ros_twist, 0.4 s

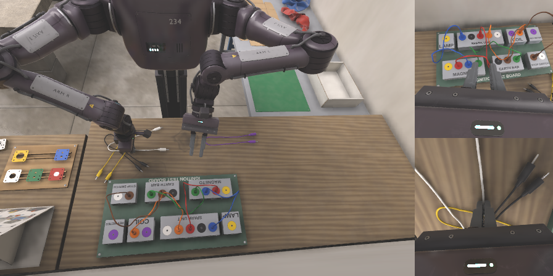R 335 -173 872, 0 0 -100, 100 -3 0, 2. L 467 85 1092, 69 -16 -70, -22 -98 0, 21. Base. Camera 769 37 1722, -49 12 -87, 9 99 9

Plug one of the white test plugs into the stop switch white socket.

right_twist: {linear: {x: 0.001, y: 0.009, z: 0.032}, angular: {x: 0.00, y: 0.00, z: 0.00}}
right_gripper: {position: 0.000}
left_twist: {linear: {x: 0.000, y: 0.000, z: 0.000}, angular: {x: 0.00, y: 0.00, z: 0.00}}
left_gripper: {position: 0.021}
cmd_vel: {linear: {x: 0.000, y: 0.000}, angular: {z: 0.000}}
